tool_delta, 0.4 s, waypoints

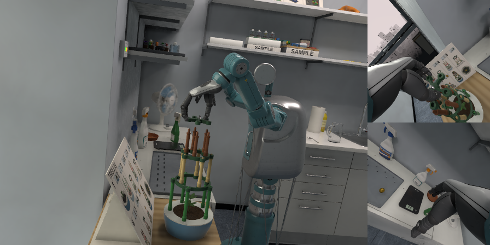R 179 260 1992, 0 100 0, -100 0 8, 96, tips 15 -12 123, 21 106 124, 4 106 125. L 68 189 1035, -1 100 2, 100 1 5, 49, tips 18 -18 126, 22 -81 126, 3 -82 127. Base. Camera 607, 2 20 98, 99 -12 0

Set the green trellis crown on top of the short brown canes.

R500500500 L481499509500498499485t501486498i499508499m501507499 B500499500
